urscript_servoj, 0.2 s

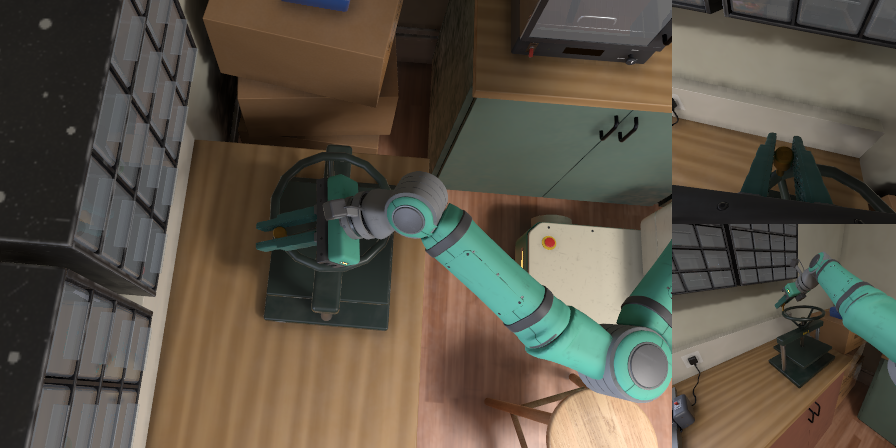R joints -60 90 73 95 -55 -65 137, 856 203 1203, 81 8 -58, 10 -100 0, 22. Camera 731 449 2166, 1 -28 -96, -100 -8 1
servoj([-1.0516, 1.5652, 1.2777, 1.6574, -0.9678, -1.1312, 2.3888])
rq_move(212)

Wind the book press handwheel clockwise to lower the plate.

servoj([-0.9486, 1.5747, 1.2914, 1.6355, -0.9071, -1.1649, 2.2997])
rq_move(252)
